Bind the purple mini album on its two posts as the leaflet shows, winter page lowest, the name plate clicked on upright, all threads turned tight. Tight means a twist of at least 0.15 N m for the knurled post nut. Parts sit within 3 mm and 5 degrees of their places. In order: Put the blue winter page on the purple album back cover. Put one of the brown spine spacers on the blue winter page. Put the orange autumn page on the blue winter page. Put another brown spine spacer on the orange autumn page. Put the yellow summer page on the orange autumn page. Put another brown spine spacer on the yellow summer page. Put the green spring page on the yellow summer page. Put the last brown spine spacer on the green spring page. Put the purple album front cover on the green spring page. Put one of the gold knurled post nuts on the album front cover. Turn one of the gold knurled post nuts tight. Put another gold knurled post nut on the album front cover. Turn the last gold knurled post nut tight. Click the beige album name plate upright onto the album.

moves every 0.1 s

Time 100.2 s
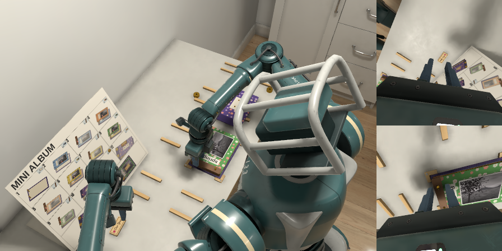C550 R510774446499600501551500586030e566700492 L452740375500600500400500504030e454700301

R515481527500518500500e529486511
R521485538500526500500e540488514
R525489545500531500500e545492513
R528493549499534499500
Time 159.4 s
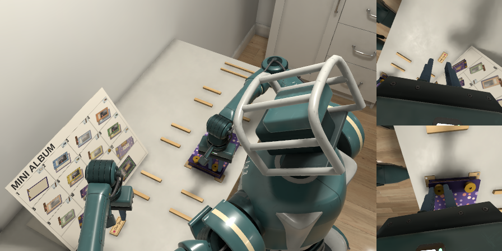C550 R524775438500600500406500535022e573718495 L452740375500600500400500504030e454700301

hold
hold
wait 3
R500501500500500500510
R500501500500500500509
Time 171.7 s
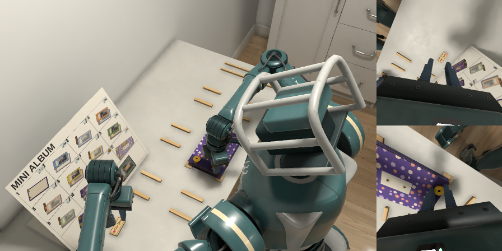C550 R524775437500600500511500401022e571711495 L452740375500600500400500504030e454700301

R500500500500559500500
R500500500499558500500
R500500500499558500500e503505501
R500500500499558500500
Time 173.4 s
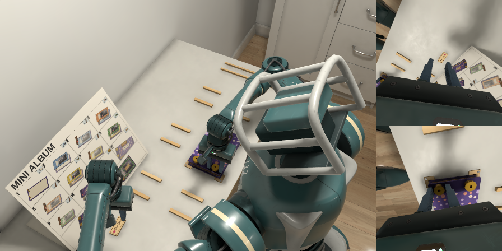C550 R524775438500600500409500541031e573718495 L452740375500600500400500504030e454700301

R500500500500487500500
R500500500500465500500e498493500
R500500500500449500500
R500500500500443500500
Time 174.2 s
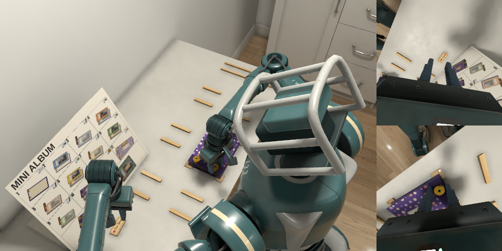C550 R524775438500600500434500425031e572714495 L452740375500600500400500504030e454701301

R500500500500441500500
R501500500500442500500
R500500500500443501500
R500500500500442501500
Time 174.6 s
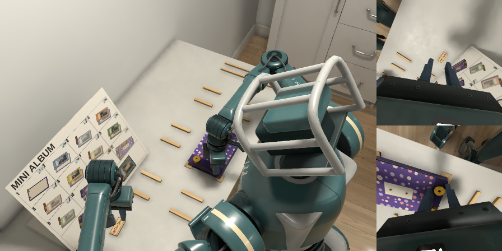C550 R524775438500600500513500401031e572712495 L452740375500600500400500504030e454701301

R500500500500442501500
R500500500500442500500e498493499
R500500500500442500500
R500500500500442501500
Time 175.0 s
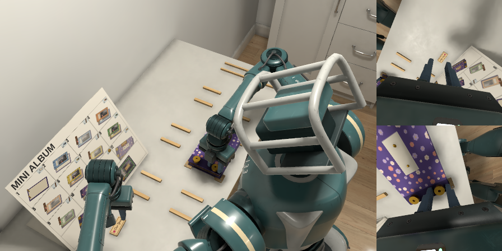C550 R524775438500600500583500444031e571709495 L452740375500600500400500504030e454700301

R500500500500442501500
R500499500500442500500
R500500500500443500500
R500500500500443500500
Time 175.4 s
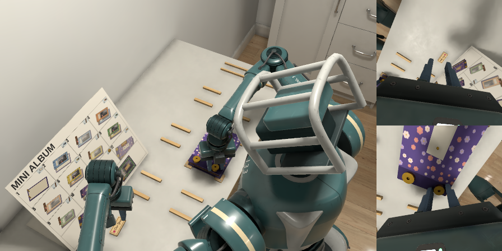C550 R524775437500600500597500525031e571708495 L452740375500600500400500504030e454700301

R500500500500442501500
R500500500500442501500
R500500500500442501500e499492499
R500499500501442500500
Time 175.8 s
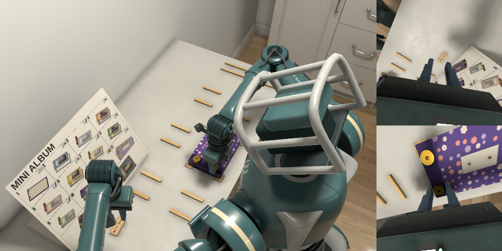C550 R524775438499600500555501584031e571706495 L452740375500600500400500504030e454700301

R500499500501442500500
R500500500500442500500
R500500500500454500469
R500500500500477500500
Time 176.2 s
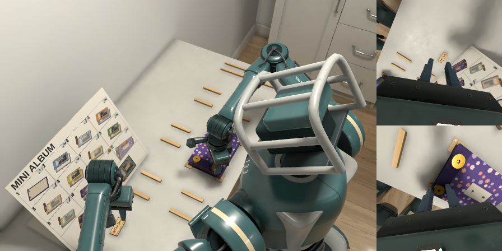C550 R524775438500600500470500595027e570704494 L452740375500600500400500504030e454700301

hold
hold
R500500500500513500500
R500500500500535500500
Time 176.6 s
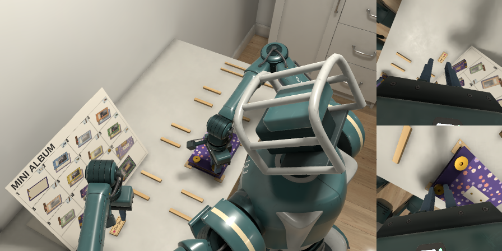C550 R524775437500600500471500596022e570704494 L452740375500600500400500504030e454700301

R500500500500552500500
R500500501500557500500e501503500
R500500501500558500500 Le500501501
R500500501500558499500
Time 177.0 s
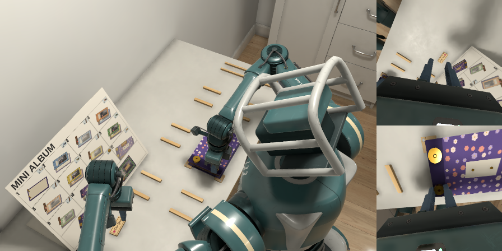C550 R524775437499600500538500593022e571706494 L452740375500600500400500504030e454701301

R500501501500558500500
R500501501500558500500
R500500501500558500500
R500500501500558500500e500502500
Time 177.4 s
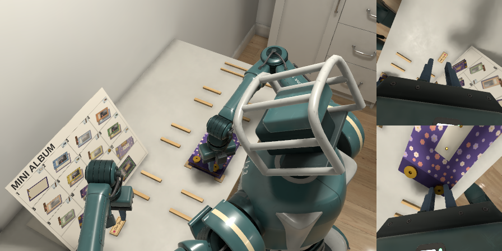C550 R524775437500600500597500523022e571708495 L452740375500600500400500504030e454700301

R500500501500558500500
R500500501500558499500
R500500501499558499500
R500501501500559500500
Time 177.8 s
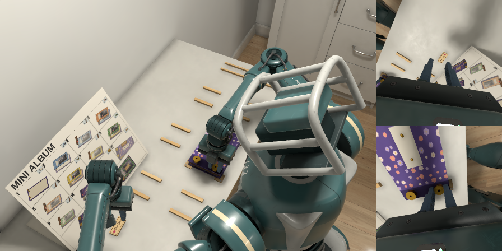C550 R524775437500600500581500442022e571710495 L452740375500600500400500504030e454700301

R500501501500557500500e501504500
R500500501500557499500
R500501501500558499500
R500501500500559499500e500504500
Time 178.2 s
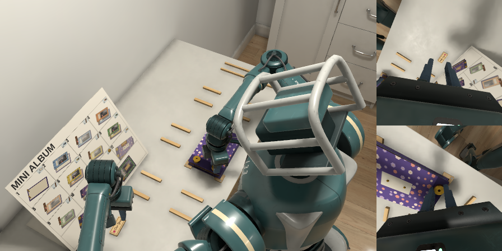C550 R524775437500600500510500401022e571712495 L452740375500600500400500504030e454700301

R500501500500558500500
R500501500500557500500
R500501500500558500500
R500501500499558500500e502505500
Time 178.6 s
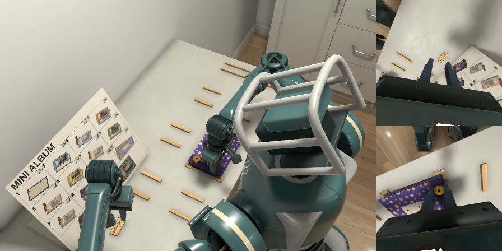C550 R524775438500600500433500426022e572714495 L452740375500600500400500504030e454700301

R500501500499558499500
R500501500499557499500
R500501500500558500500
R500501500500559500500e501504500
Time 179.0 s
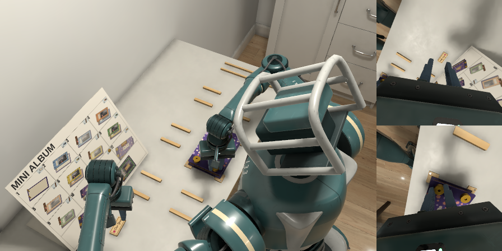C550 R524775438500600500400500502022e573717495 L452740375500600500400500504030e454700301

R500501500500545500500
R500501500500523500500
hold
hold
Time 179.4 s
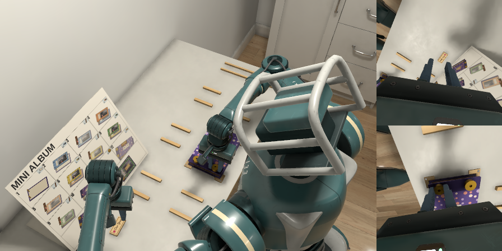C550 R524775438500600500409500542022e573717495 L452740375500600500400500504030e454700301

hold
R500501500500500500510
R500501500500500500509
hold
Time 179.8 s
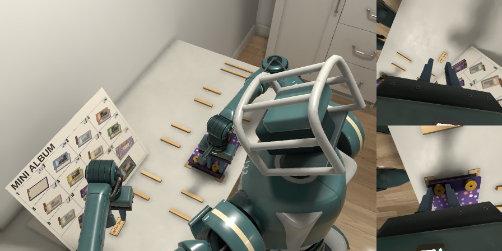C550 R524775438500600500410500543031e573717495 L452740375500600500400500504030e454700301

hold
R500499500500487500500
R500499500500464500500
R499500500500448500500
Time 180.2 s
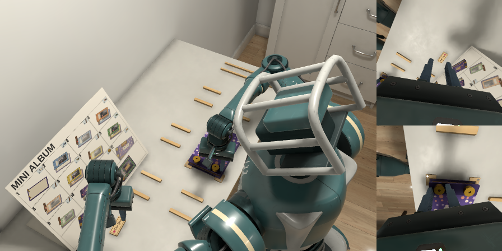C550 R524775438500600500401500511031e573717495 L452740375500600500400500504030e454700301

R500501499500443500500
R500500499500442500500
R500500500500442500500
R500500501500442501500
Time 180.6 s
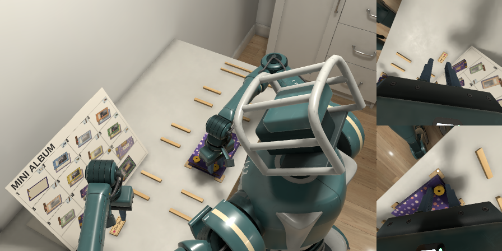C550 R524775437501600500426500432031e572715495 L452740375500600500400500504030e454700301

R500500500500442501500e499492500
R500500500500443500500
R500500500500442500500
R500500500500442501500
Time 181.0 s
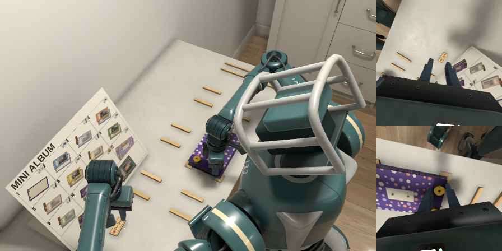C550 R524775438501600500502500400031e571712495 L452740375500600500400500504030e454700301

R500500500500442501500
R500500500500443500500
R500500500500443500500
R500500500500442500500e498491500
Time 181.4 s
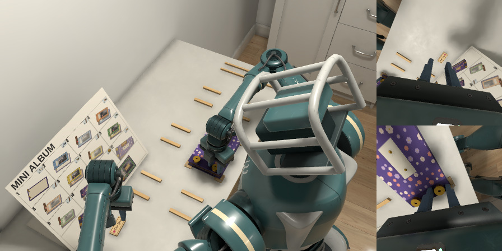C550 R524775438500600500576500435031e571710495 L452740375500600500400500504030e454700301

R500500500500442500500
R500500500500443501500
R500500500500442501500
R500500500500441500500
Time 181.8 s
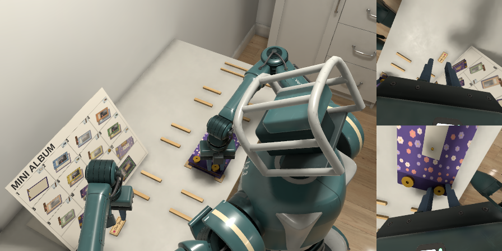C550 R524775438500600500600500503031e571708495 L452740375500600500400500504030e454701301

R500500500500442500500
R500500500500442500500e499495500
R500500500500442500500
R500501500500443501500
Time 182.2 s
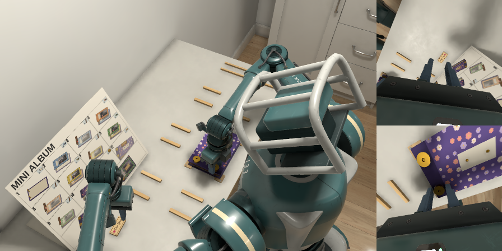C550 R524775437500600500556500583031e570706494 L452740375500600500400500504030e454699301

R500501500500442501500
R500500501500442500500
R500500500501442500500
R500500500500455500469
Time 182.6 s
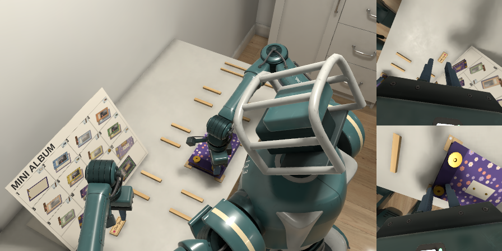C550 R524775438500600500476500597031e570705494 L452740375500600500400500504030e454700301

R500500500500477500500
R500500500
hold
hold
hold
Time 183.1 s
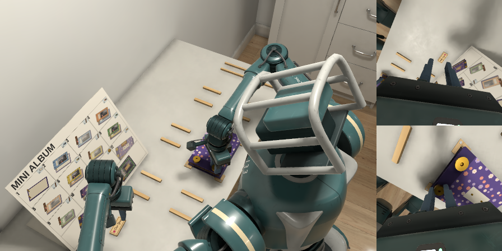C550 R524775437500600500465500594022e570705494 L452740375500600500400500504030e454700301

R500500500500513500500e500497500
R500500500500535500500
R500500501500551500500
R500500501500557500500
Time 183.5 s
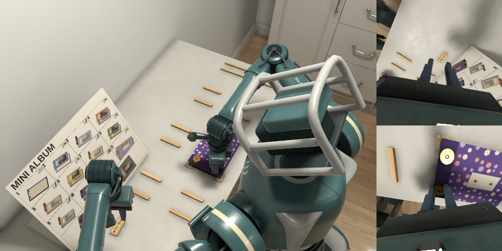C550 R524775437499600500519500598022e571705494 L452740375500600500400500504030e454700301

R500500501500557499500
R500500501500557499500e500503500
R500500500500557499500
R500500501500558500500
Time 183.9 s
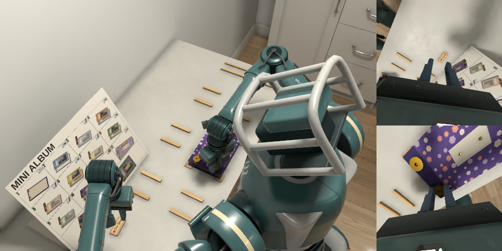C550 R524775437500600500586500552022e571707494 L452740375500600500400500504030e454700301

R500500501500557500500e500502500
R500500501500557500500
R500500501500557499500
R500500501500558499500
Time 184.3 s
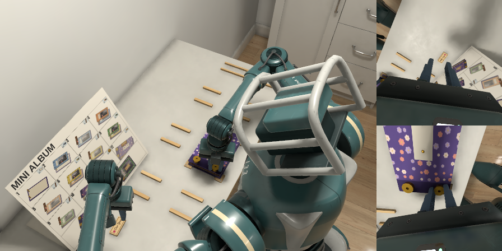C550 R524775437500600500596500472022e571709495 L452740375500600500400500504030e454700301

R500500500500557500500
R500500500500558500500e500502500
R500500500499557499500
R500500500499558499500
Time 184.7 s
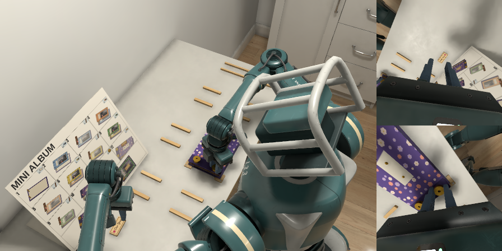C550 R524775437500600500543500410022e571710495 L452740375500600500400500504030e454701301

R500500500499558500500
R500501500500557500500
R500500500499557499500
R500500500499558499500
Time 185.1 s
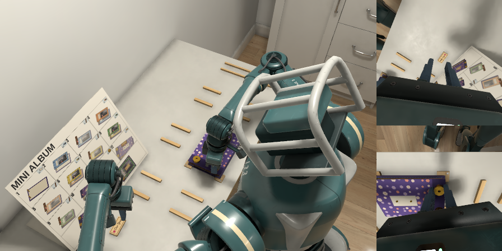C550 R524775437500600500462500407022e572713495 L452740375500600500400500504030e454701301

R500500500500559500500e501503500
R500500500500558500500
R500500500500559500500
R500501501500559499500
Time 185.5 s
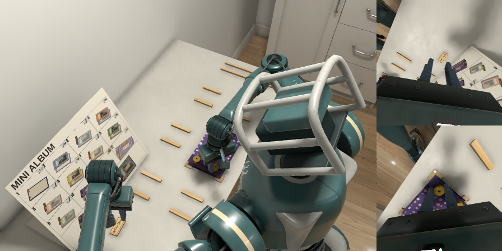C550 R524775437500600500406500466024e572716495 L452740375500600500400500504030e454700301

R501501501500546499500
R501500500500523500500
R500500500500507500500
hold
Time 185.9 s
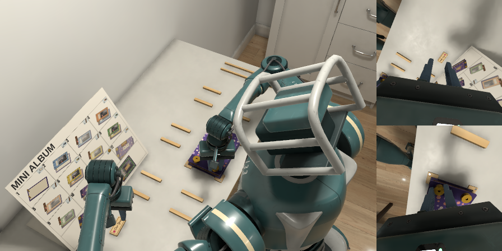C550 R524776438500600500400500496023e573717495 L452740375500600500400500504030e454700301

hold
R501500500500501500510 L499501502500505500540
L498503503500511500540
R500499500 L497506505500520500540
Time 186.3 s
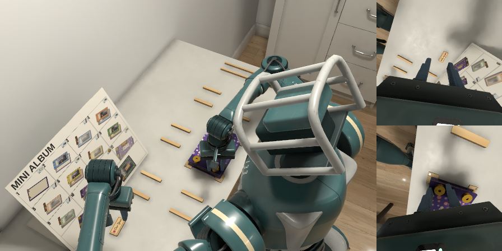C550 R524776438500600500400500496033e573717495 L452741376500600500401500515045e454700302

R500495501 L497509507500528500535
R504487505500496500500e506488504 L497511509500532500500
R510480511500491500500 L496512509500534500500
R517474520500483500500 L496513509500535500500
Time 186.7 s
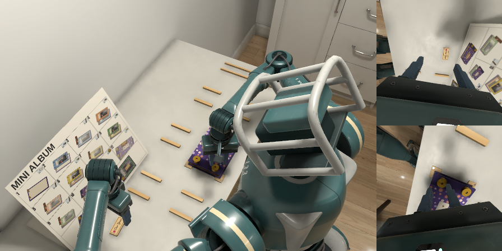C550 R527769441500600500401500487033e576713496 L450746379500600500419500559075e452700305

R524472527500477500500 L496514509500534500500e496499508
R528473532500473500500 L496516509500534500500e496499508
R529474535500471500500 L496518508500535499500e496500508
R530476536500470500500 L496521508500535499500e496502508
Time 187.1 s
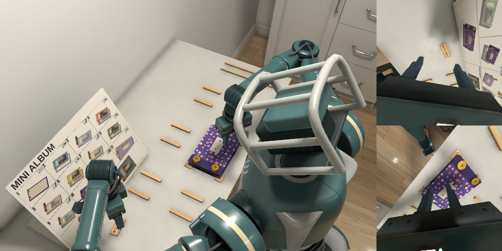C550 R539758455500600500414500449033e595706500 L448753383500600499458501591075e450700308

R532476536500469500500 L496522509500535500500e496502507
R533477538500468499500 L496524509500534500500e496502507
R534478540500466499500 L496524509501534500500
R535480541500465500500 L496525508500534500500
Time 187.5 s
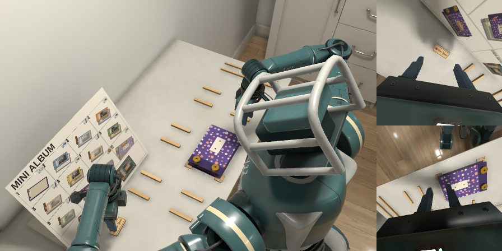C550 R553748471500600499447499415033e619704498 L447763387500600500508500600075e448701312

R536481541501464500500 L496524507500531500500
R535484540501465500500 L497519506500523500500
R533486538501468499500 L498512504501515500500
R525490529500475499500 L499506502500508500500
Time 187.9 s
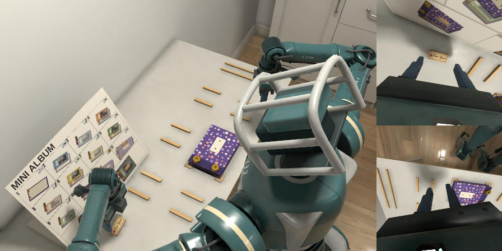C550 R567741487500600500492500400033e638704491 L446770389500600500537500593075e447703315

R517493520500483500500
R508498509501492500500
R502499503
hold
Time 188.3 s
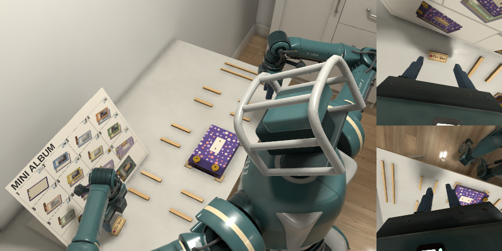C550 R570740491500600500502500400033e643705489 L445770389500600500538501592075e447703315

R499500500
hold
hold
L500505499
L501511498
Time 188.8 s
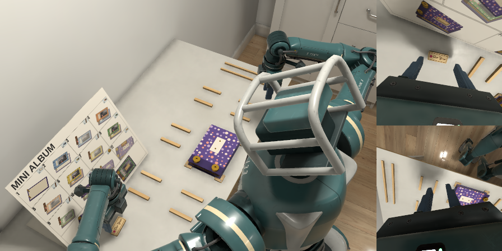C550 R570740491500600500502500400033e642705489 L445772389500600500538500592075e447704315

L501518497
L500521497501500500500
L500520498
L500516499
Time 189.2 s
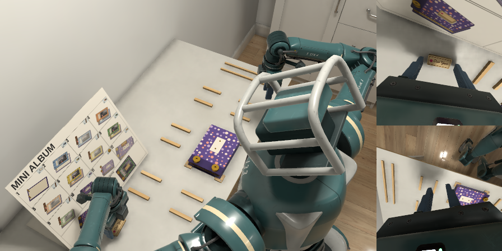C550 R570740491500600500502500400033e642705489 L446780388500600500538500592075e447706315

L500510500
L500506500
L500503500
hold
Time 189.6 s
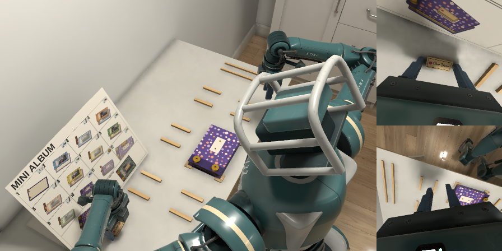C550 R570740491500600500502500400033e642705489 L446782388500600500538500592075e447707315

hold
L500500500500500500460
L500500500500500500460
L500500500500500500460
L500500500500500500460
